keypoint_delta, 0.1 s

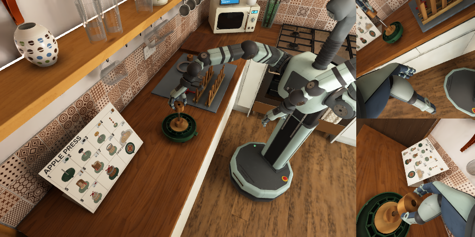R -4 728 732, 7 99 -13, -94 2 -34, 44, tips 13 8 105, 20 65 105, 5 66 105, -8 36 47. L 489 781 674, 38 92 13, 93 -37 -6, 81, tips 13 10 103, 18 -89 104, 3 -89 105, -11 -90 102. Base. Camera 941, -1 75 66, 100 1 0

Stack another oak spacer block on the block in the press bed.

R500505501487500494514500504t501518497i499491498m500491498r500500500 L500500500 B500500500
